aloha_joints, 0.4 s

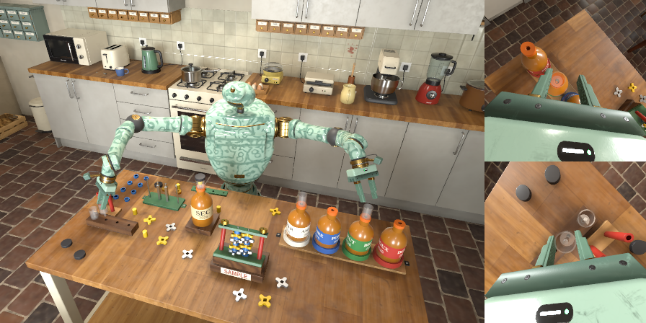R joints -33 110 33 77 109 -76 -102, 540 -632 130, 24 -31 -92, -79 -62 0, 37. L joints 117 49 -80 59 -140 94 1, 711 488 311, 59 23 -77, 36 -93 0, 48. Torso joints 226. Base. Camera 1686 -39 1106, -84 3 -54, 2 100 2
[2.050, 0.854, -1.399, 1.023, -2.448, 1.633, 0.016, 0.44, -0.575, 1.919, 0.570, 1.343, 1.899, -1.331, -1.784, 0.33, 0.226, 0.000, 0.000, 0.000]

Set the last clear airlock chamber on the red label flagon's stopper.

[2.081, 0.792, -1.418, 1.099, -2.410, 1.749, -0.007, 0.44, -0.425, 1.856, 0.613, 1.540, 1.904, -1.519, -1.721, 0.24, 0.226, 0.000, 0.000, 0.000]
